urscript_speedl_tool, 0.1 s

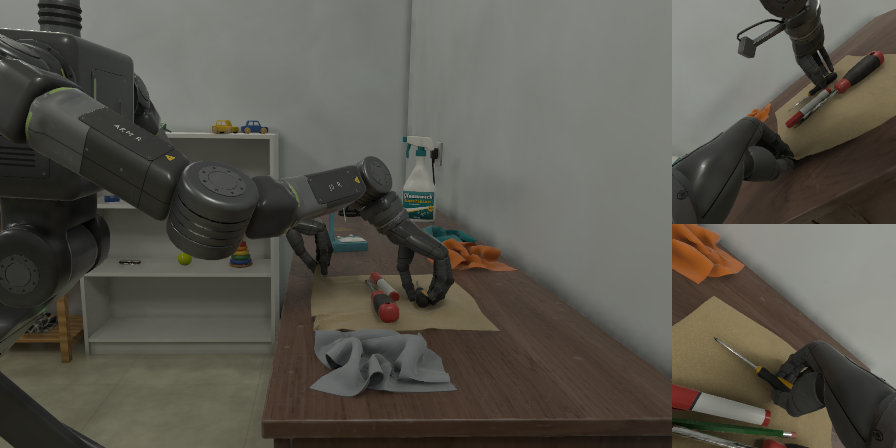R 153 291 906, 1 100 0, 100 -1 1, 15, tips 16 31 125, 21 61 126, 4 62 125, -13 61 122, -28 57 109. L -29 285 1044, 34 94 1, -94 35 -3, 0, tips 15 -42 125, 21 -54 127, 3 -48 126, -13 -47 122, -27 -49 110. Base. Camera 1108, 0 18 98, 100 -1 0

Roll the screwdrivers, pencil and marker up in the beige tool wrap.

speedl(in_tool([0.005, -0.001, -0.007, 0.00, 0.00, 0.00]), a=5) # right
rq_move(253) # right
set_thumb([0.000, 0.000, 0.000]) # right
set_index([0.000, 0.000, 0.000]) # right
set_middle([0.000, 0.000, 0.000]) # right
set_ring([0.000, 0.000, 0.000]) # right
set_little([0.000, 0.000, 0.000]) # right
speedl(in_tool([0.000, 0.000, 0.000, 0.00, 0.00, 0.00]), a=5) # left
rq_move(255) # left
set_thumb([0.000, 0.000, 0.000]) # left
set_index([0.000, 0.000, 0.000]) # left
set_middle([0.000, 0.000, 0.000]) # left
set_ring([0.000, 0.000, 0.000]) # left
set_little([0.000, 0.000, 0.000]) # left
set_base([0.000, 0.000, 0.00])
